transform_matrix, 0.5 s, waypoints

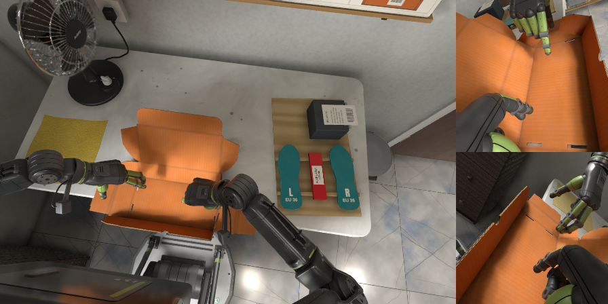R 274 -99 65, 0 1 -100, 4 100 1, 60, tips 15 -4 124, 15 98 125, 6 43 75, -10 40 66, -21 39 60. L 282 143 66, -18 -2 -98, -48 88 7, 96, tips 15 12 123, 24 -106 124, 7 -106 126, -10 -41 66, -21 -39 60. Base. Camera 173 -187 809, 35 4 -94, 14 -99 1
right matrix: -0.999 0.036 -0.001 0.274 0.036 0.999 0.005 -0.099 0.001 0.005 -1.000 0.065; gripper: 0.060; thumb: 0.015 -0.004 0.124; index: 0.015 0.098 0.125; middle: 0.006 0.043 0.075; ring: -0.010 0.040 0.066; little: -0.021 0.039 0.060
left matrix: -0.860 -0.476 -0.182 0.282 -0.480 0.877 -0.024 0.143 0.172 0.066 -0.983 0.066; gripper: 0.096; thumb: 0.015 0.012 0.123; index: 0.024 -0.106 0.124; middle: 0.007 -0.106 0.126; ring: -0.010 -0.041 0.066; little: -0.021 -0.039 0.060
base: 0.000 0.000 0.000

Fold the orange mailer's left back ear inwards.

right matrix: -0.999 0.039 -0.001 0.275 0.039 0.999 0.006 -0.074 0.002 0.006 -1.000 0.043; middle: 0.006 0.044 0.074
left matrix: -0.714 -0.648 -0.264 0.335 -0.660 0.749 -0.053 0.227 0.232 0.136 -0.963 0.068; thumb: 0.015 0.013 0.123; index: 0.024 -0.105 0.124; ring: -0.010 -0.041 0.065; little: -0.021 -0.039 0.059
base: 0.000 -0.001 0.000
